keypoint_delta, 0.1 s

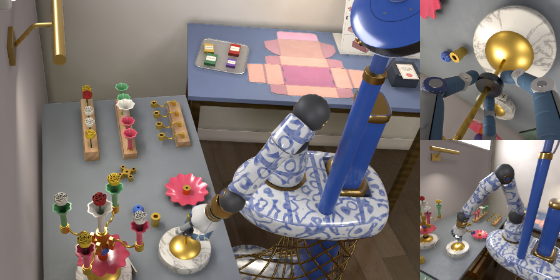R 63 1372 1072, -44 87 22, -1 25 -97, 37, tips 0 -27 146, 23 12 145, -24 12 146. Base. Camera 1489, 7 68 73, 100 -10 0

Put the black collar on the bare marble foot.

R502527500499502485499495515t500503499i499500500m506500498 B500500500
